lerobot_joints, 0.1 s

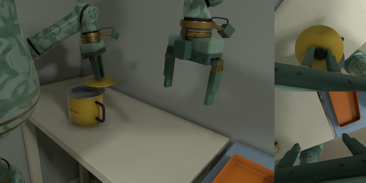R joints 88 48 -106 107 -123 88 -145, 416 -228 246, 0 0 -100, 0 -100 0, 110. L joints 11 3 -12 112 138 142 94, 396 156 175, 15 -16 -98, -74 -67 0, 29. Torso joints 535. Base. Camera 42 -514 417, 58 73 -37, 79 -61 6
{"right_j1.pos": 88.5, "right_j2.pos": 47.9, "right_j3.pos": -105.7, "right_j4.pos": 107.4, "right_j5.pos": -122.8, "right_j6.pos": 87.7, "right_j7.pos": -144.9, "right_grip.pos": 100, "left_j1.pos": 11.5, "left_j2.pos": 3.2, "left_j3.pos": -12.3, "left_j4.pos": 111.5, "left_j5.pos": 137.7, "left_j6.pos": 142.5, "left_j7.pos": 94.3, "left_grip.pos": 26, "t1.pos": 535.3, "forward.pos": 0.0, "left.pos": 0.0, "turn_left.pos": 0.0}

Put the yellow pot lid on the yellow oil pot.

{"right_j1.pos": 88.5, "right_j2.pos": 47.9, "right_j3.pos": -105.7, "right_j4.pos": 107.4, "right_j5.pos": -122.8, "right_j6.pos": 87.7, "right_j7.pos": -144.9, "right_grip.pos": 100, "left_j1.pos": 4.9, "left_j2.pos": 6.5, "left_j3.pos": -12.6, "left_j4.pos": 119.7, "left_j5.pos": 137.7, "left_j6.pos": 145.2, "left_j7.pos": 94.1, "left_grip.pos": 17, "t1.pos": 535.5, "forward.pos": 0.1, "left.pos": -0.2, "turn_left.pos": 0.0}
